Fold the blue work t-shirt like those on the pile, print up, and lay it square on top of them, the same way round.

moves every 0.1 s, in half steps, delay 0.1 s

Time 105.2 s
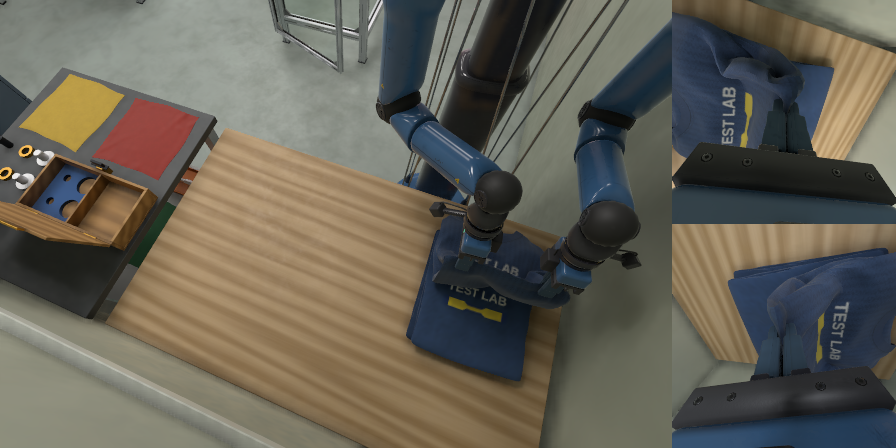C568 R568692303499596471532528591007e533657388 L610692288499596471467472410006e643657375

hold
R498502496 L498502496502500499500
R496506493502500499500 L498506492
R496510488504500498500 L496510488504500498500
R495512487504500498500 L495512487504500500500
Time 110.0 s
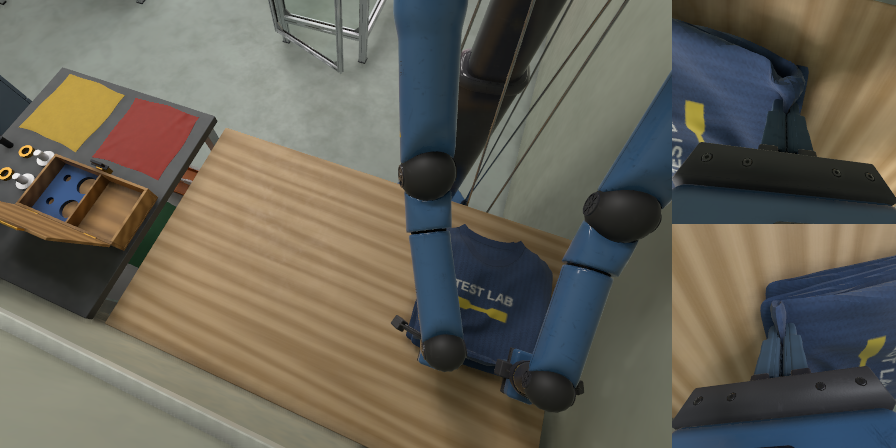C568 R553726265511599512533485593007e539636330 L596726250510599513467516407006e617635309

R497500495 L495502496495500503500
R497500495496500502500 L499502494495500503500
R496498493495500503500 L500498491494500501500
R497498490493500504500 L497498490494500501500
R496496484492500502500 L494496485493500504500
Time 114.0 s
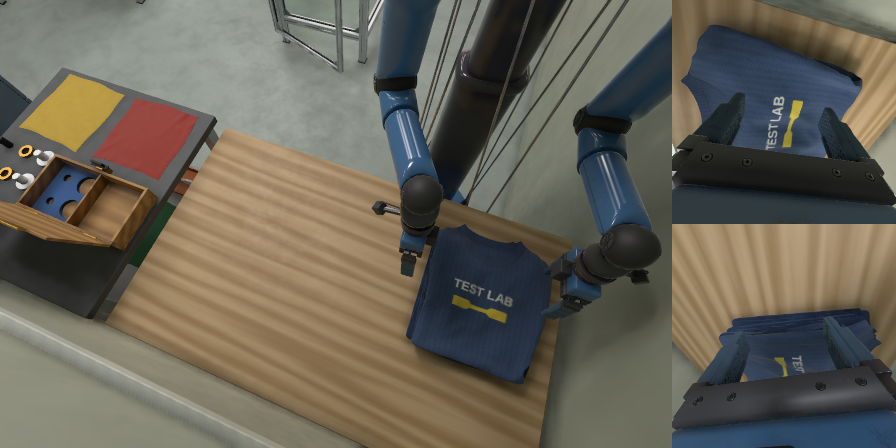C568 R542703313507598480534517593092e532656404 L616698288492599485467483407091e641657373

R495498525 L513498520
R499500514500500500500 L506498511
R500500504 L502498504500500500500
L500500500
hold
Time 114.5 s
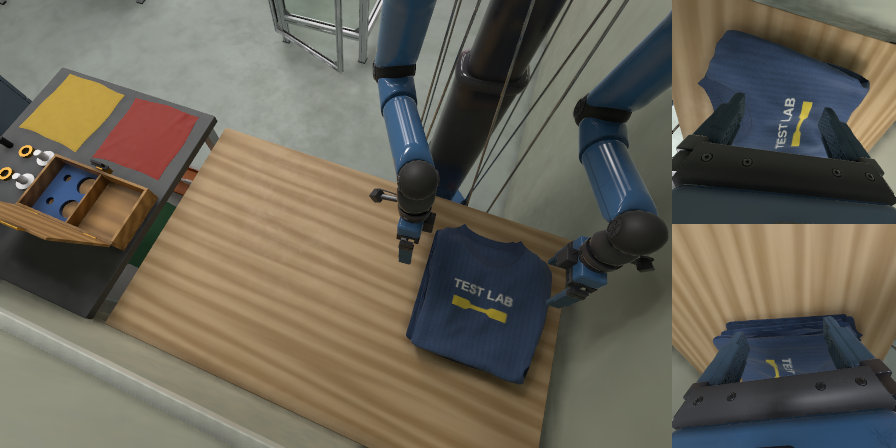C568 R542702319507597479533518593092e532654411 L619697293491598485467483407091e642656378

hold
R500500500
L501500502
L503500501
hold
L500500500
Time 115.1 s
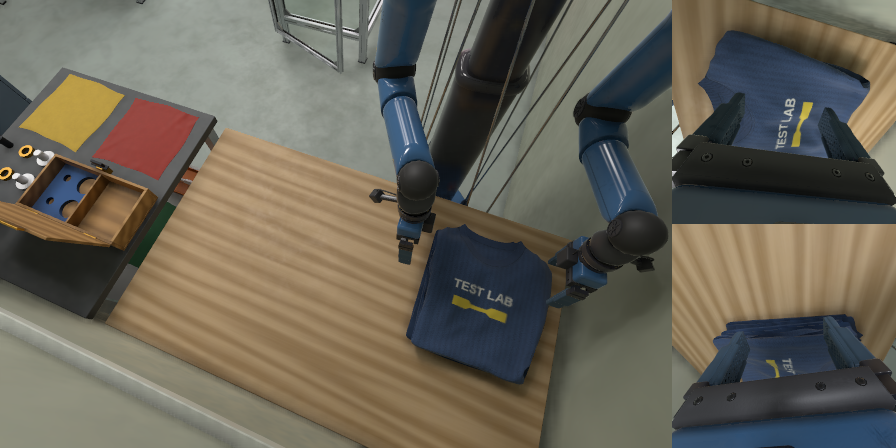C568 R542702319507598479533517593092e532655411 L619697293491598485467483407091e642656378

hold
hold
R505502502
R510502502503500501495
R517504502504500503500
R524506503504500503489
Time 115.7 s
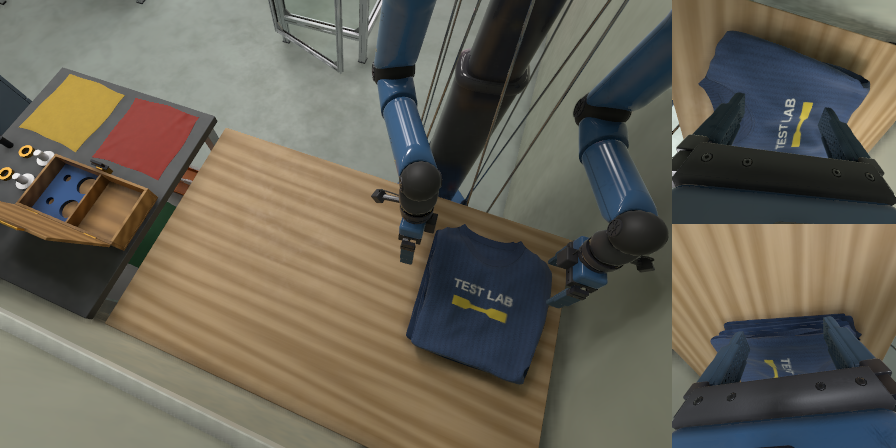C568 R543703319507598480533516593092e531655410 L619697293491598485467483407091e642656378

R531510504505502502500
R538512503507502501486
R542514503508500502500
R543516504508500502493
R547520502508500502500
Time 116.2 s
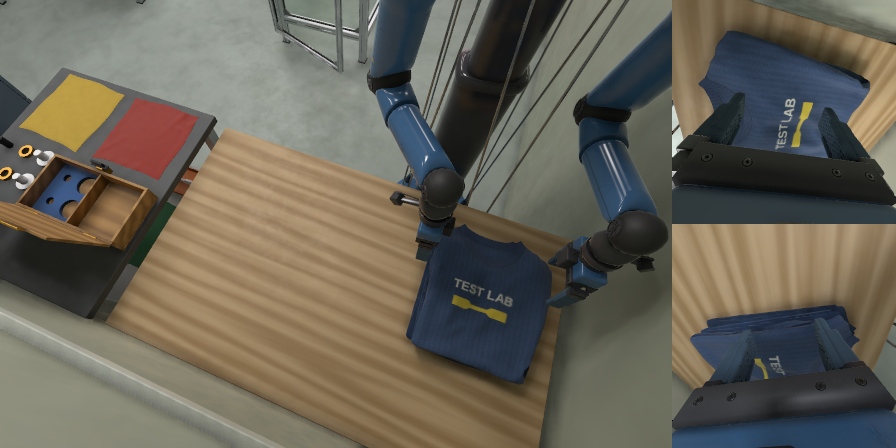C568 R553706320504599486533512594067e529656405 L619697293491598485467483407091e642656378

R549522503508500502492
R551524502509500504500
R550526501509500504494
R549528499508500502500
R546530501508500502500
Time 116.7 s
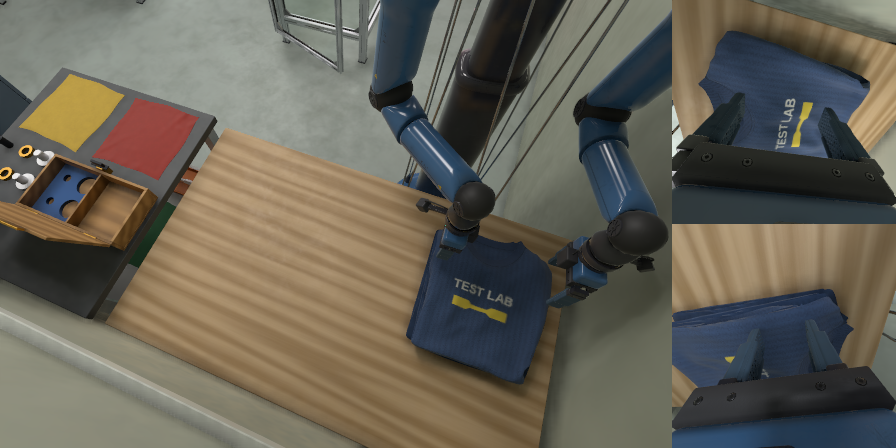C568 R567713321500600494533505594052e529657396 L619697293491598485467483407091e642656378

R534532500
R521532500504500498497
R512532501504500498500
R507532501
R504530500502500499500
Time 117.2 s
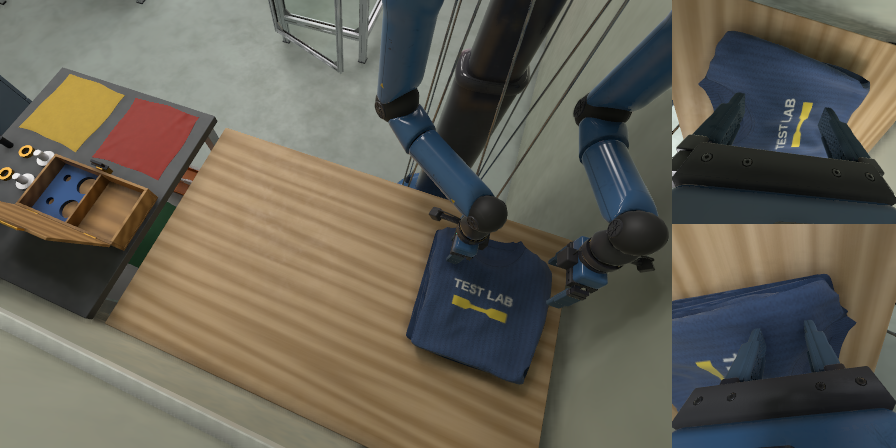C568 R574722321499600499533501594049e533657389 L619697293491598485467483407091e642656378

R502526499
R502518499
R501512502
hold
hold
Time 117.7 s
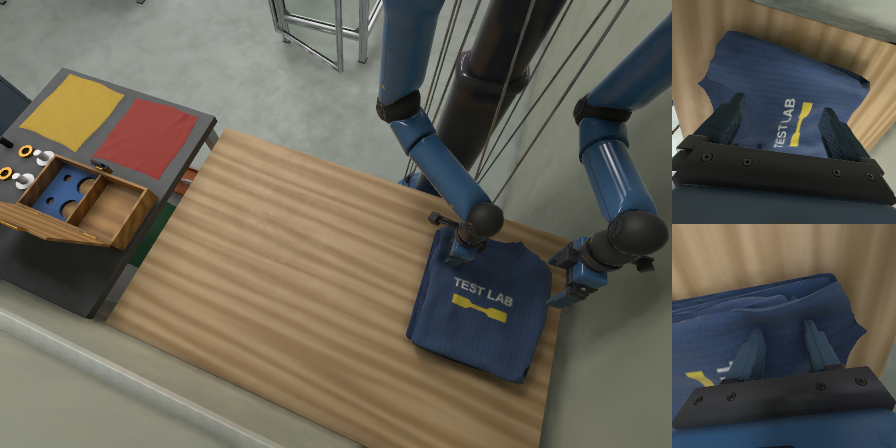C568 R574728320500600499534501594049e533657388 L619697293491598485467483407091e642656378

hold
R500504500
R498504501
hold
R496502505
R490504507
R488504507
R486504508
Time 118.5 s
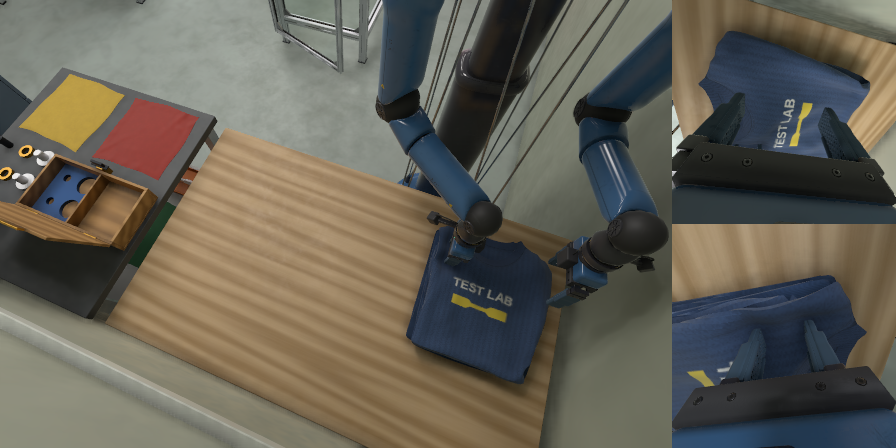C568 R574728321500600499533501594049e533657389 L619697293491598485467483407091e642656378

R485504510
R485502510
R486504508
R489504506
R492502506
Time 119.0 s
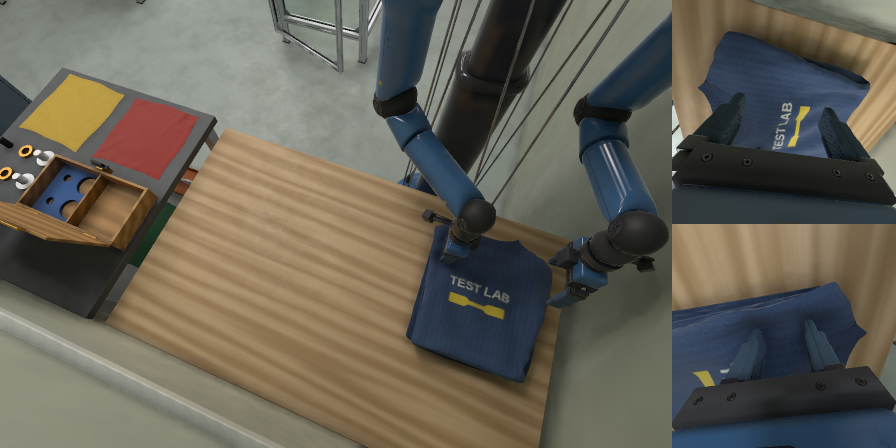C568 R571728322500600499533501594049e532657391 L619697293491598485467483407091e642656378

hold
R495504503
hold
hold
R497498504 L499500503501492502500
R496492505 L501502506501484502497
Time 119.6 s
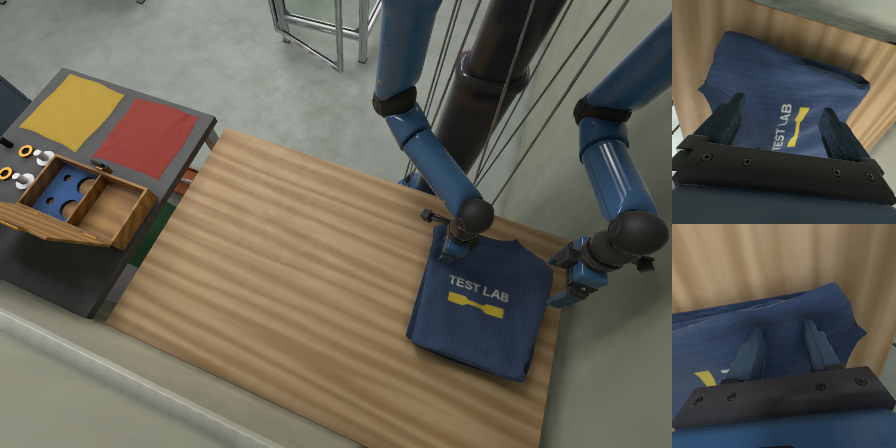C568 R570728322500600499533501594049e531657392 L619697293491598485468483407091e642656378

R495486503500500500500 L501502506503480501500
R496482500499500498504 L502502508503476501500
R497478499 L502504508503474501500
R497474499498500501508 L502506508503474501494
R497474499497500499500 L503508510504472500500
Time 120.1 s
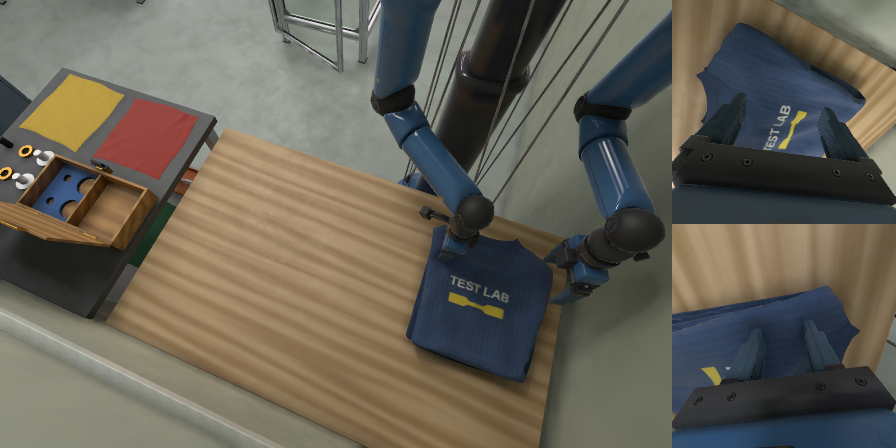C568 R569723323501600499533501594049e530657393 L619698295493599485489485402083e642656380

R495474498497500499513 L503510510504470500496
R487472498496500497500 L503510510504470500500
R481472499495500498506 L504510512504468503496
R477472499493500499500 L504510512504468503500
R471470497492500498506 L504512512504466500495
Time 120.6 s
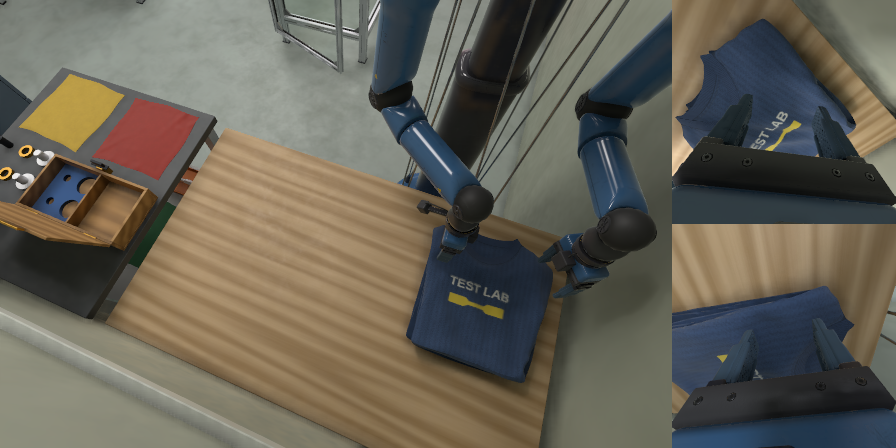C568 R567716322502600495533504594068e529657396 L620701298496599488515488402074e643656381

R465472498494500497500 L502512512504466500500
R462474497492500498505 L501514511503466501496
R464476496493500499500 L503516510505464502500
R464478496495500498505 L504516512505464502496
R465480498495500498500 L504516512503466501500
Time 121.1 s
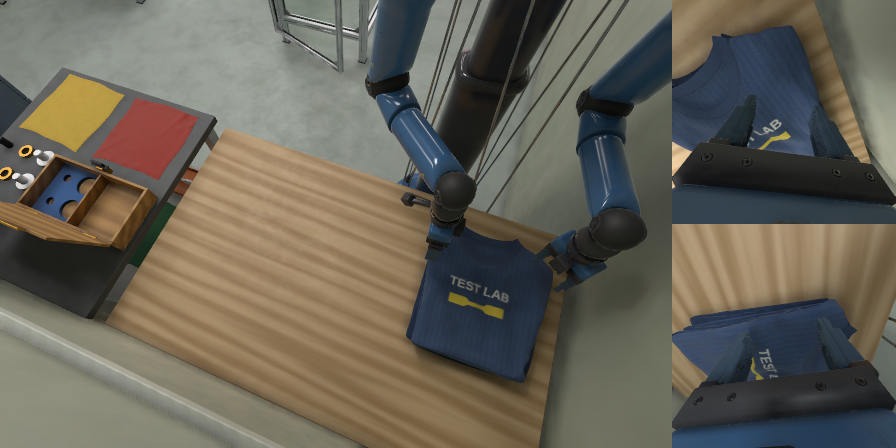C568 R557708321504599488534510594079e528656403 L621705301499600491547493412066e644655382

R465482498493500499503 L502516512504466500496
R465482498 L502516512505468502500
R466484500496500500503 L501516511504468503497
R468486499495500498500 L503516510503468501500
R469488501 L503516510503470501496
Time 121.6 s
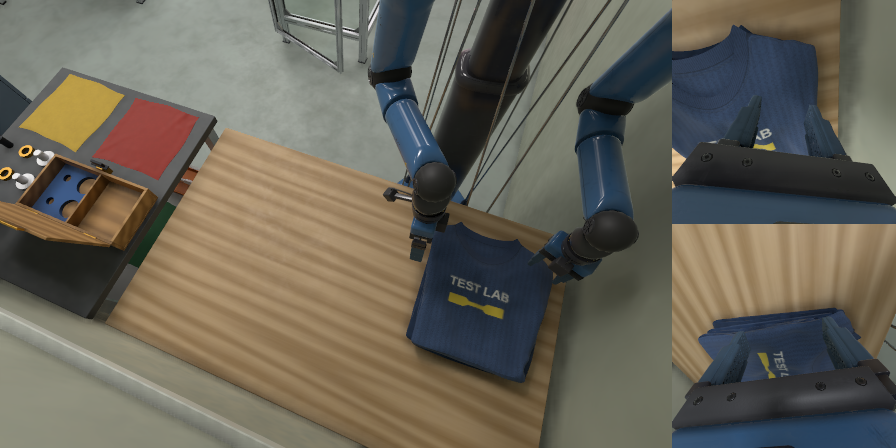C568 R548703321506598483534514593090e529655409 L622709304500600495573497432055e644655384

R470490500497500499500 L503516510504472500500
R472492499496500500503 L503514510504474500500
R477494499 L502514508503476501500
R480494501 L500514509503476501495
R482496500498498501500 L501512506503478501500
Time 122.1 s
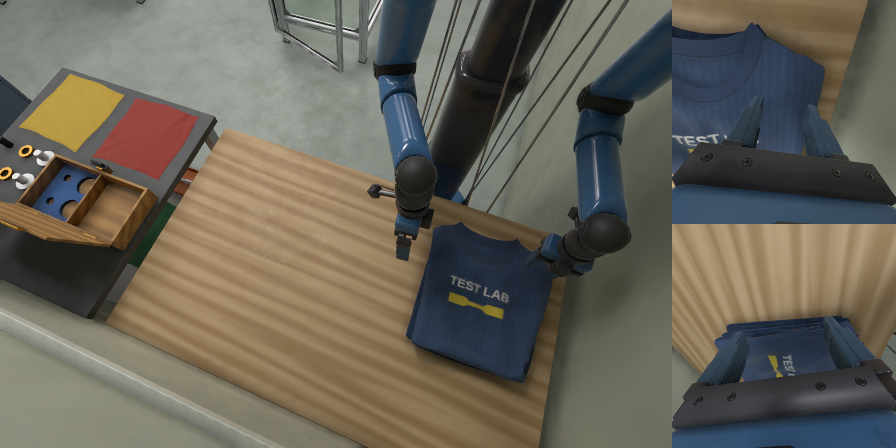C568 R540701321507598480534517593093e532654412 L623714307501600498589499454051e644655384

R487498500 L501510506503482501500
R493498499 L500506504501490502500
hold
hold
hold
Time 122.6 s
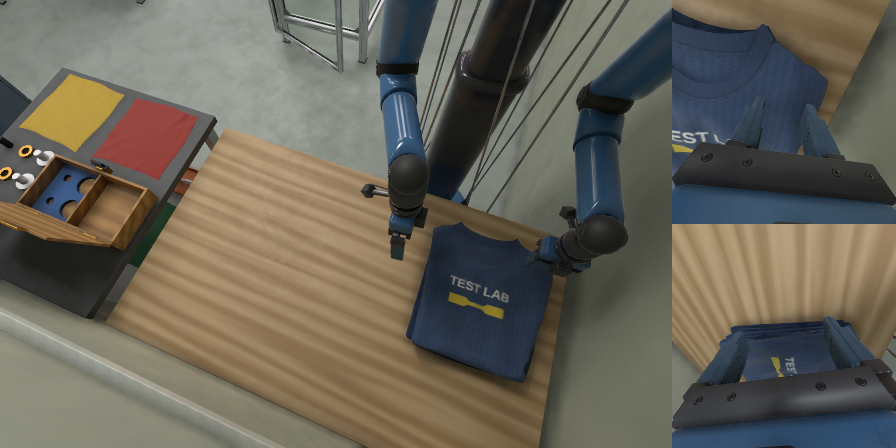C568 R537700321507598479533518593093e534654412 L623716308500600500594500466046e644655385

L500502500
L500508500
L500514500
L500518500
L500522500
L500524500
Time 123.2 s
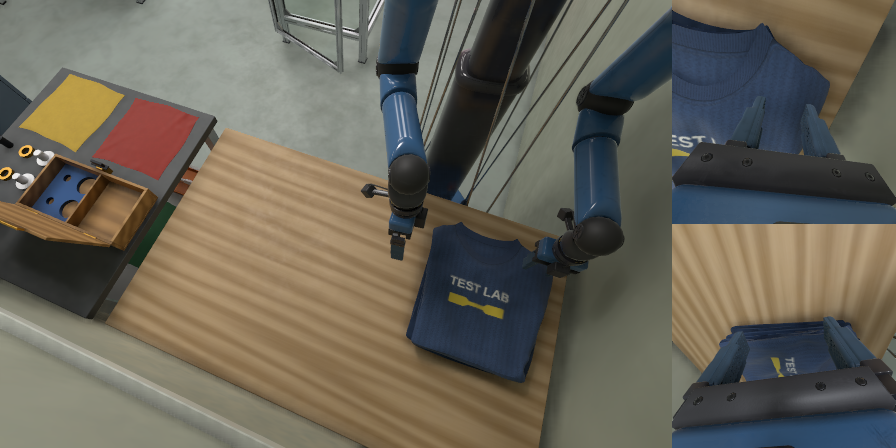C568 R537700321507598479533518593093e534654412 L623720308500600500594500466046e644655385

L500526500
L500526500
L500524500
L500520500
L500514500
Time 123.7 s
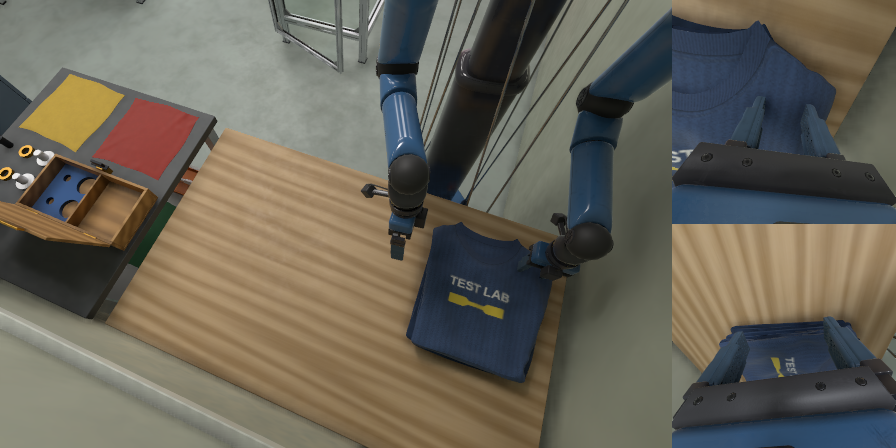C568 R537700321507598479533518593093e534654412 L623727308500600500594500466045e644655384

L500510500
hold
hold
hold
hold
L500504500502500504500
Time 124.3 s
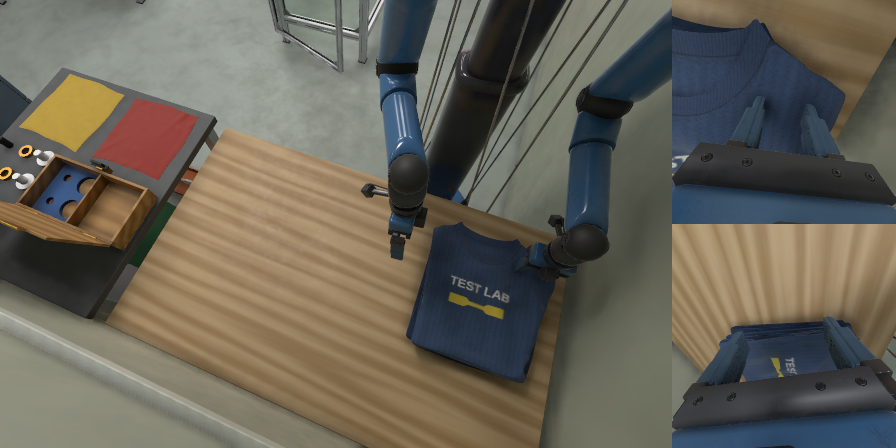C568 R537700321507598479533518593093e534654412 L623728308500600500594500466045e644655384

L500504500503500505495
L500504500503500505500
L498504501502500504490
L496506502
L496506502500500500490
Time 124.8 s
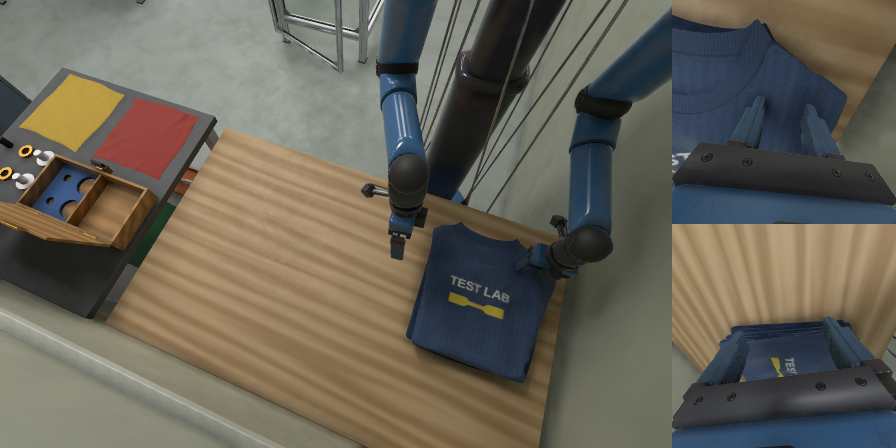C568 R537700321507598479533518593093e534654412 L622728308497600501594503466036e643655383

L496504505
L494506506501500502490
L493506504
L495506503501500502495
L495506503
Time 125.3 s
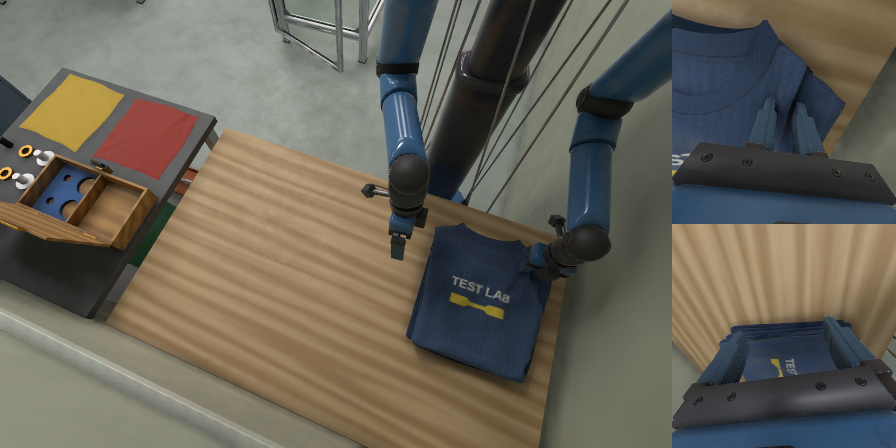C568 R537700321507598479533518593093e534654412 L622728308497600500594503466018e644655384

L496506505501500502493
L496506505
L496504505503500501495
L494504506
L495506503
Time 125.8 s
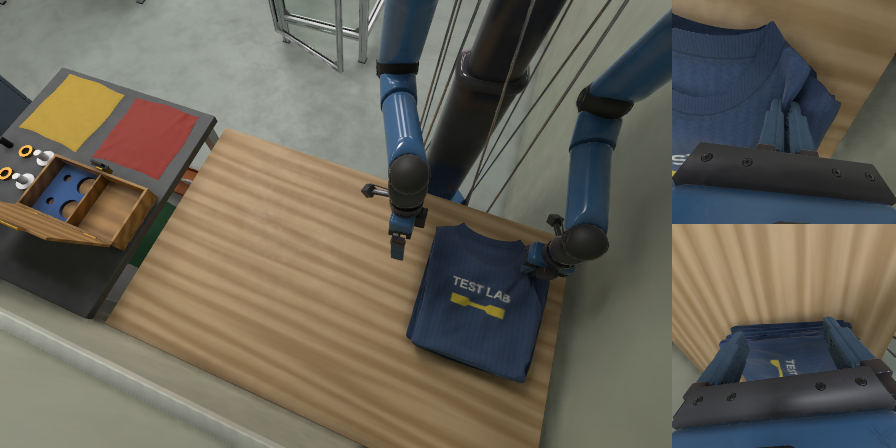C568 R537700321507598479533518593093e534654412 L621728308497600501594503466009e644655384

L496506505
L496504505
hold
hold
hold
L497500504
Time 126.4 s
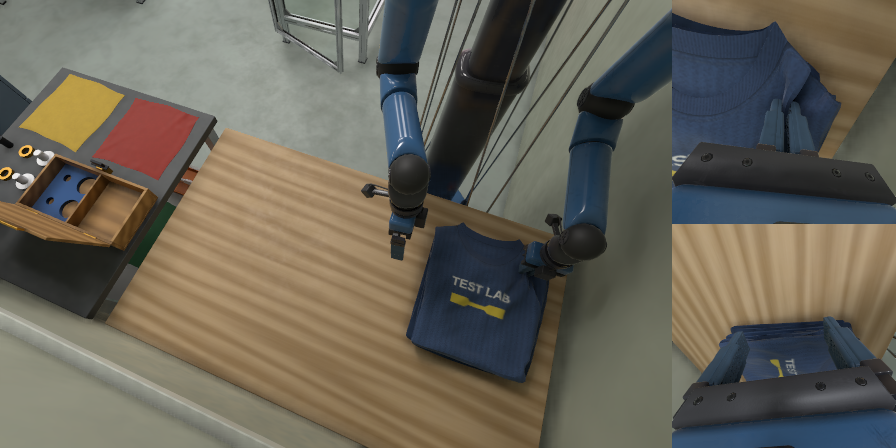C568 R537700321507598479533518593093e534654412 L620728309497600501594503466009e644655384

L496494505500500500500
L493486504
L491480505499500498500
L491476505
L488474504500500496500
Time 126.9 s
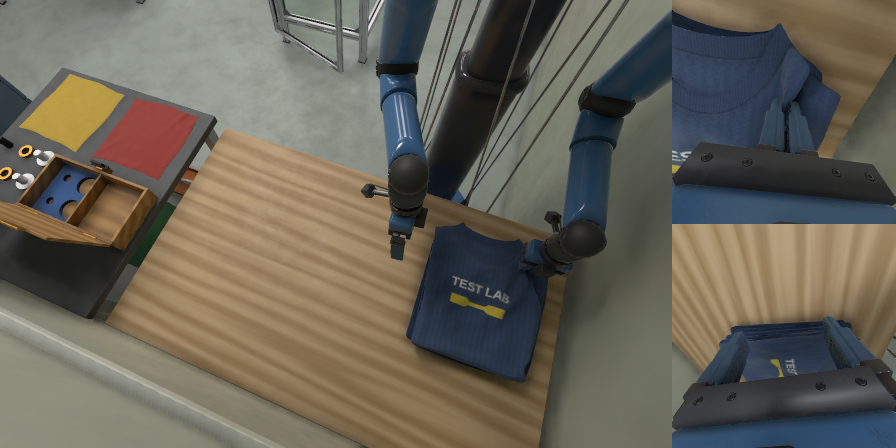C568 R537700321507598479533518593093e534654412 L618725310498600500594502466008e646655384

L487472505500500496500
L485470506498500496500
L484472508498500496500
L484476508500500496500
L483480507500500496500
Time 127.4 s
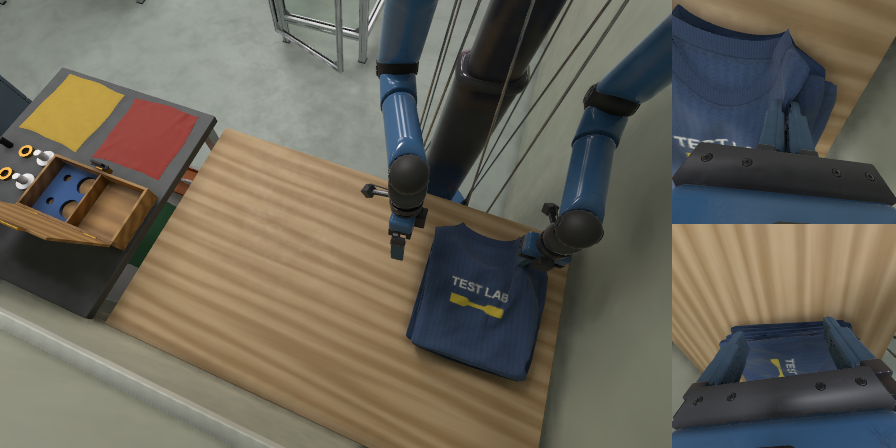C568 R537700321507598479533518593093e534654412 L615718311502600499594498466008e648655384

L485482506
L488486504499500498500
L492490502499500498500
hold
hold
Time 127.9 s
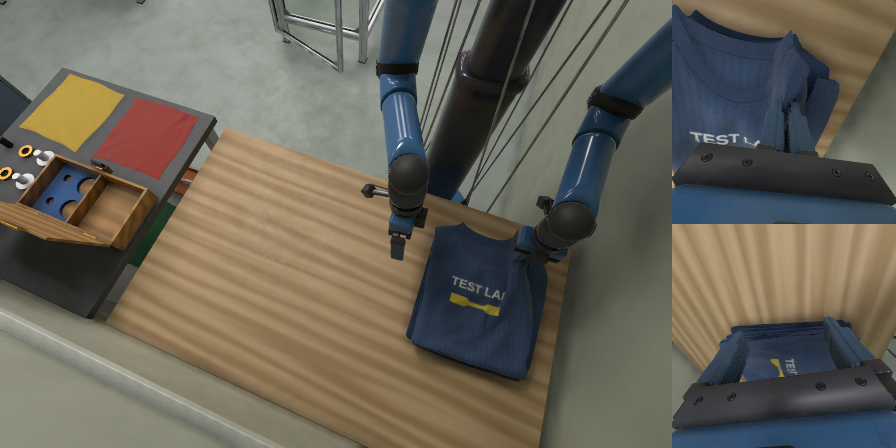C568 R537700321507598479533518593093e534654412 L611713312505600498594495466008e649655382

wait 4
L503502501
L504504500501500502500
L505508497502500504500
L507512496501500506500
L510514497502500508500
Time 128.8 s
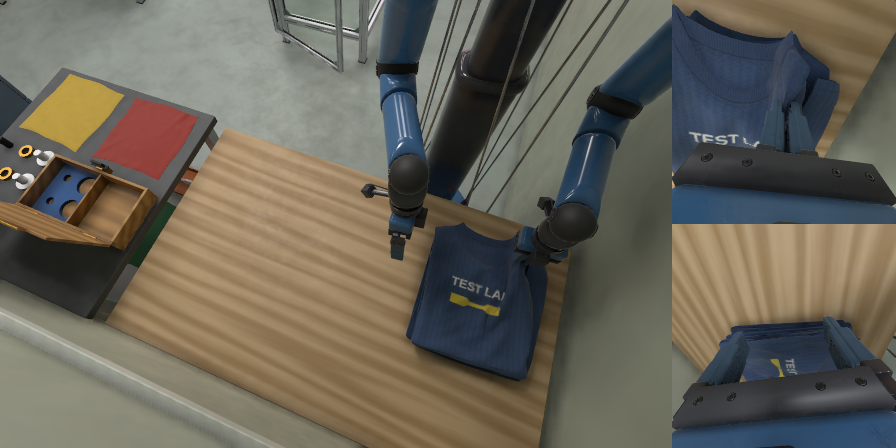C568 R537700321507598479533518593093e534654412 L612714312503600499594497466008e649655383

L513516495503500510500
L515518494503500510500
L515518494503500510500
L517516493504500512500
L517516493504500512500
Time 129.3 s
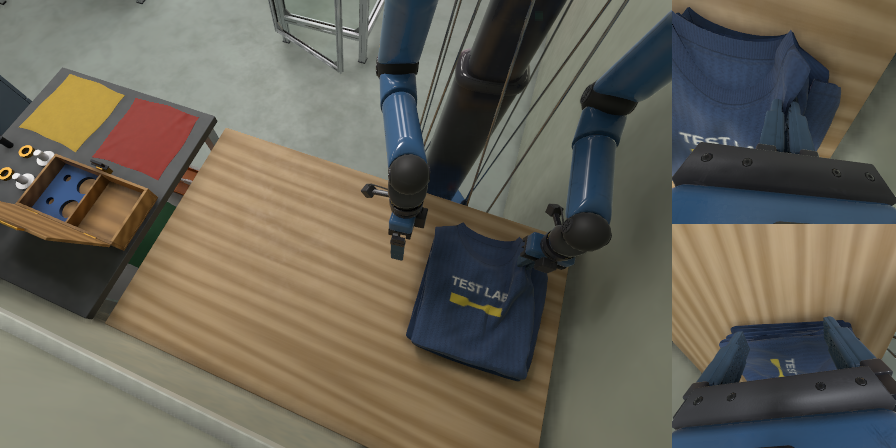C568 R537700321507598479533518593093e534654412 L616719311494600502594506466008e646655385

L517516493504500512500
L517514493504500512500
L515510494504500512500
L512508496503500510500
L509506495503500505500
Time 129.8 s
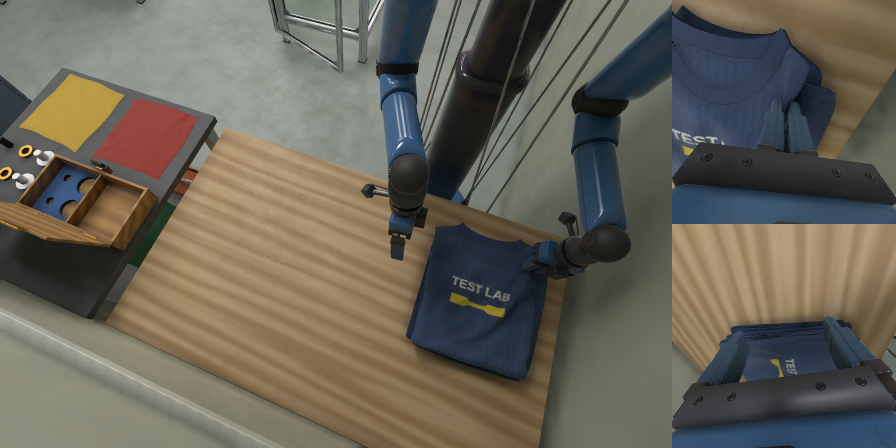C568 R537700321507598479533518593093e534654412 L620723309482598506593519467008e641655384

L507504496502500504500
hold
L501502502501500502500
hold
L500500500
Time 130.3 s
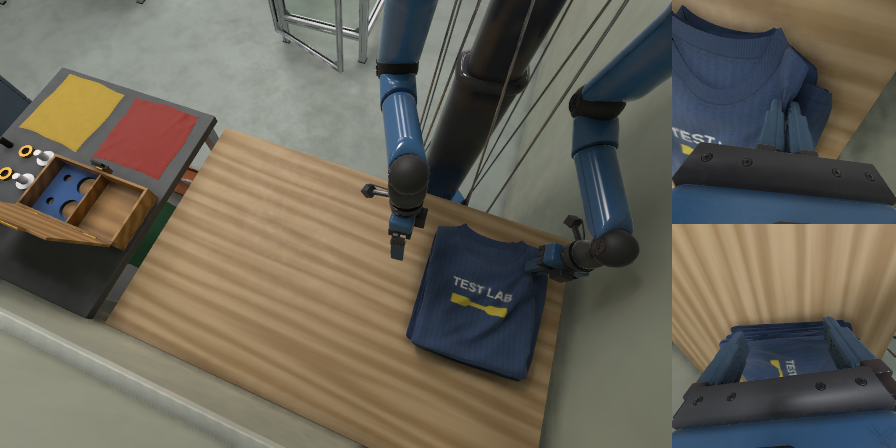C568 R537700321507598479533518593093e534654412 L622724308478597508592523467008e640655383

hold
L500500500499500498509
L502500499
L502500499498500496516
L503500501500500496500
L504498500500500496500
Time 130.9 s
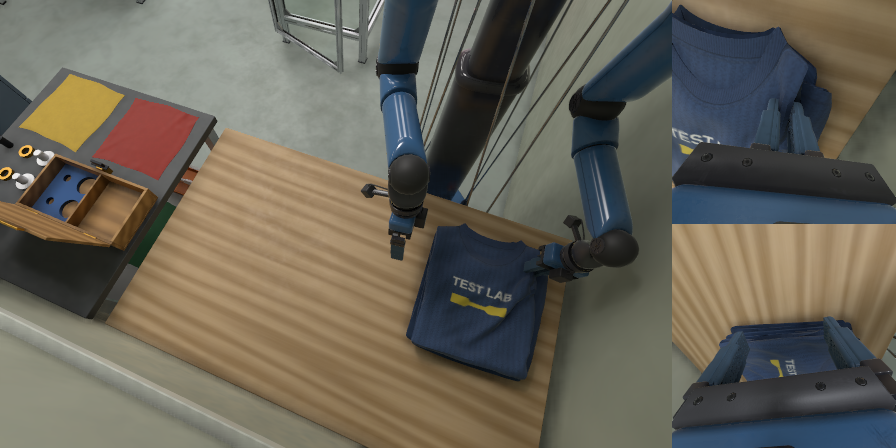C568 R537700321507598479533518593093e534654412 L622724308480598507592521467023e640655383

L505498497498500496500
L505500497497500495500
L512500496498500492500
L517498493496500488500
L520494491495500487497
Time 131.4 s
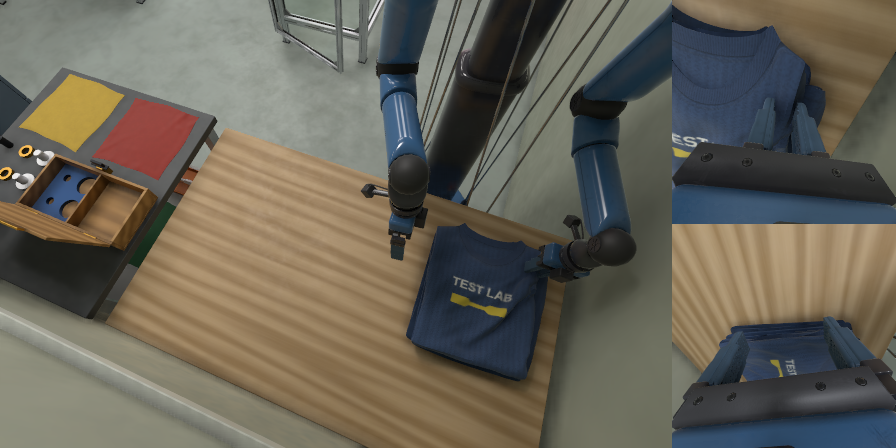C568 R537700321507598479533518593093e534654412 L624724308485599505593516467024e640655383

L520492491496500488503
L520490491496500488500
L519484492497500490510
L512474496498500492500
L506466499495500491515
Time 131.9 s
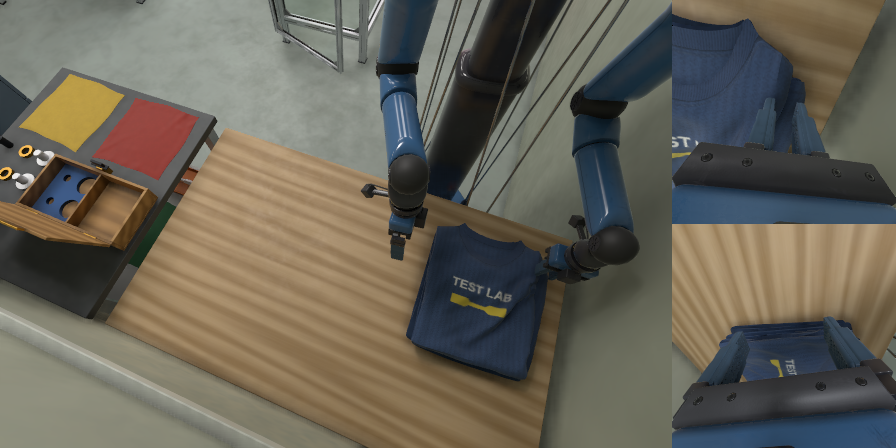C568 R537700321507598479533518593093e534654412 L629721305496600502594504466031e641655383

L501454502494500494500
L498444501492500498516
L492438502490500498500
L489436506490500498518
L488438504490500498500
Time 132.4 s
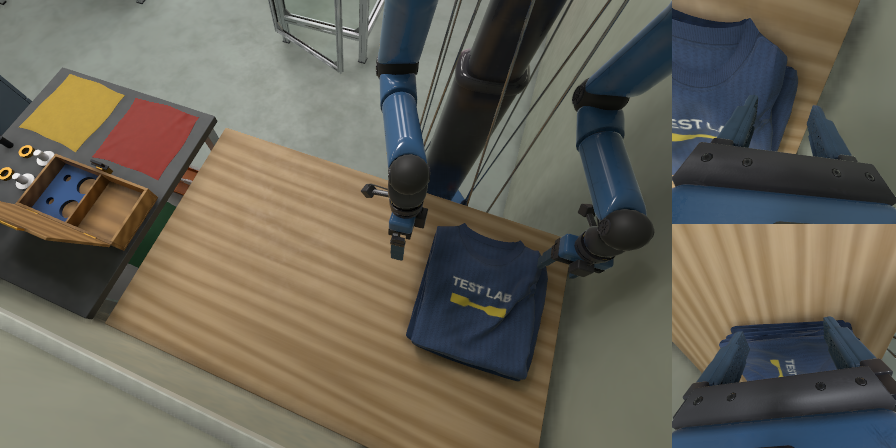C568 R537700321507598479533518593093e534654412 L629708305501600495594498466062e643654387

L488442504491500500514
L488452504491500500500
L490464503492500502504
L495476503493502504500
L498486501493502504500
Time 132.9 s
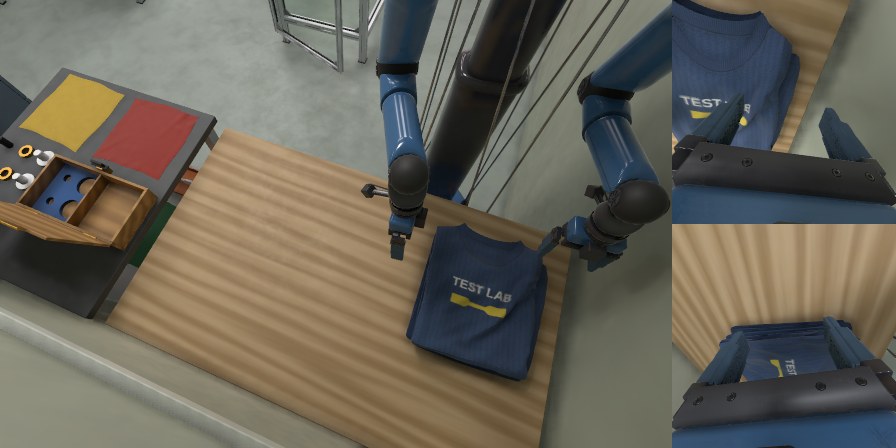C568 R537700321507598479533518593093e534654412 L626693307500599485594495466094e645653391

L500494500494500501500
L500498500
hold
hold
B497500500
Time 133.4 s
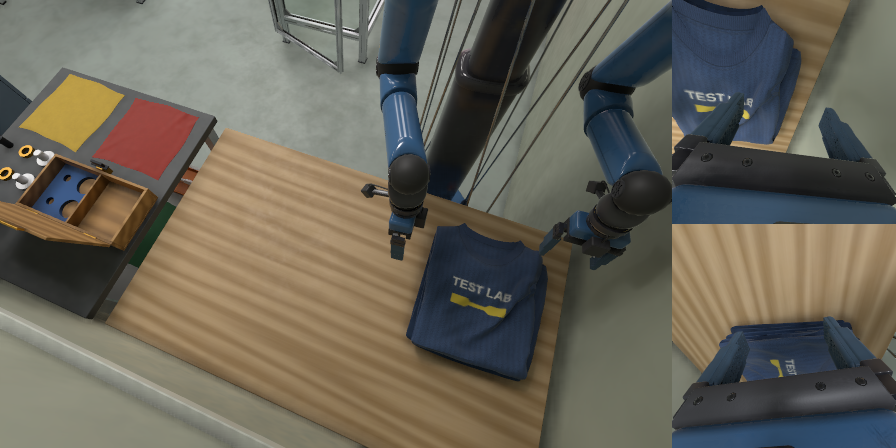C568 R537700321507598479533518593093e534654412 L626691307499598482594494466094e646653393

B486500500
B471500500
B458500500
B450500499
B446500499
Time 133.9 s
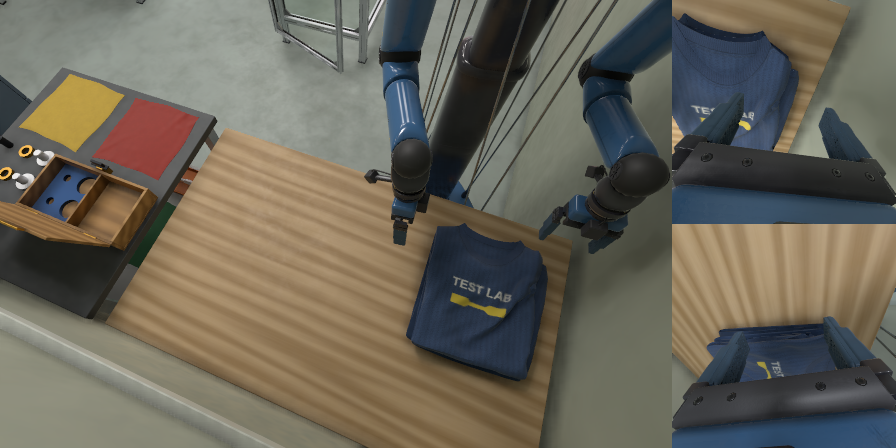C568 R540700334507598480533517593093e536654423 L629692319499598482594495466094e648653403

B449500500
B457500500
B470500499
B486500500
hold
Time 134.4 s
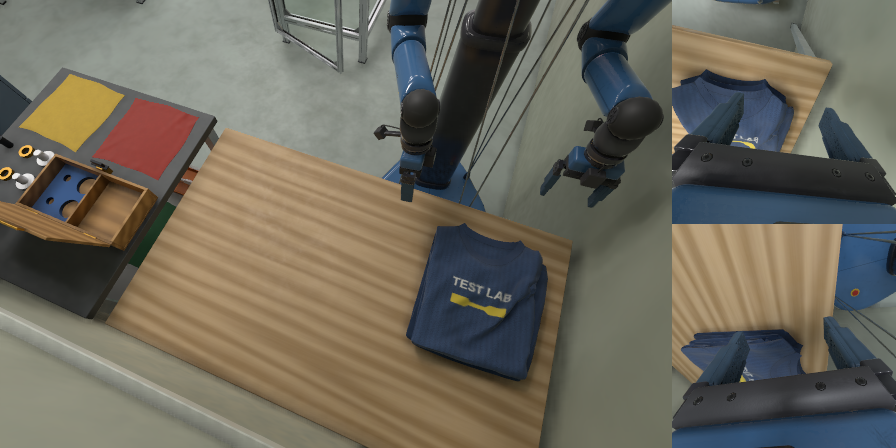C568 R545699359507597478533518593093e542654448 L634691344499598481594494466094e654653428

hold
hold
hold
hold
hold
